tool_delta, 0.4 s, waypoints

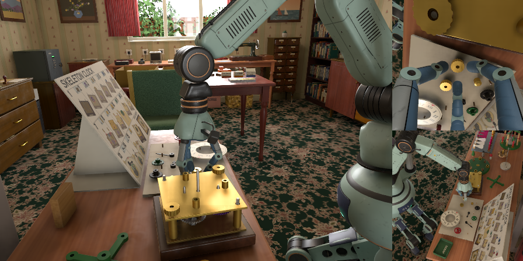R -8 311 595, 0 100 -1, -100 0 8, 35, tips 0 -25 147, 22 13 146, -22 13 146. Base. Camera 360, -1 33 94, 100 2 0

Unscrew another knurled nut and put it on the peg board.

R518501421500500572499t500500500i500500500m501500500
